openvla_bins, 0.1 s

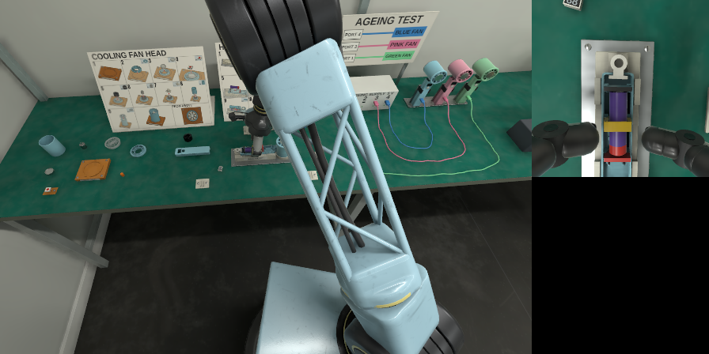R -45 -120 953, -19 53 83, -6 -85 53, 35, tips 0 -30 158, 30 122 159, 0 28 160, -30 124 157. Camera 796, 0 -55 -83

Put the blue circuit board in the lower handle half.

131 122 123 134 135 137 60 128 128 128 128 128 128 128 128 128 128 128 128
